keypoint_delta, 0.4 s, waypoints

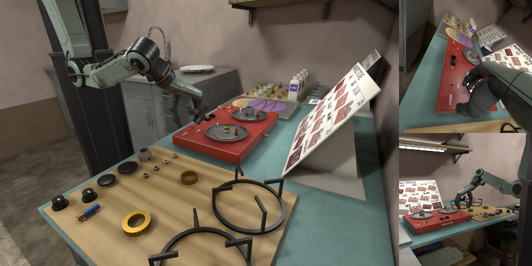R -52 268 669, 1 100 1, 87 -1 50, 50, tips 20 22 148, 31 91 150, 8 91 150, -13 48 79. Base. Camera 373, -2 43 90, 100 4 0

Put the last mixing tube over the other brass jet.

R364524416495498492497501504t500500500i500500500r500500500 B500500500
